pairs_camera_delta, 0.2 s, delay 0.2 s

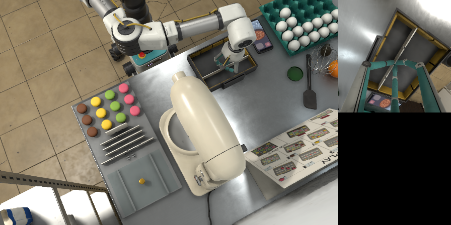R 236 -194 1251, 0 21 98, -45 -87 19, 0, tips 0 -7 198, 4 3 199, -4 3 199. Base. Camera 1189, -3 -28 -96

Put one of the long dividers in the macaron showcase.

position x=+0 y=+1 z=+2 grip=+18 thumb thumb_x=+0 thumb_y=+14 thumb_z=-6 index index_x=-17 index_y=-11 index_z=-9 middle middle_x=+18 middle_y=-11 middle_z=-9 | base forward=+0 left=+0 turn_left=+0.0
